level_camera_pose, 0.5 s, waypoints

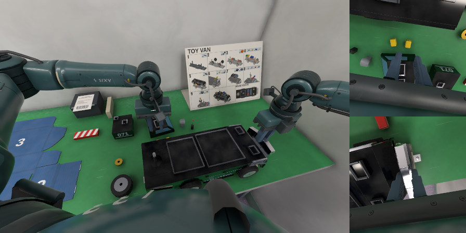R 305 401 290, 1 100 0, 97 -1 25, 17. L -69 402 337, 0 100 -1, -99 0 -15, 26. Base. Head 16 46. Camera 513, 0 72 70, 100 0 0
R576600323501600500597499525017 L483600334500600499401500485026 B500500500 E500500

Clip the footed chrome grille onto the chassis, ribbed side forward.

R576601322500600500597500524000 E499500
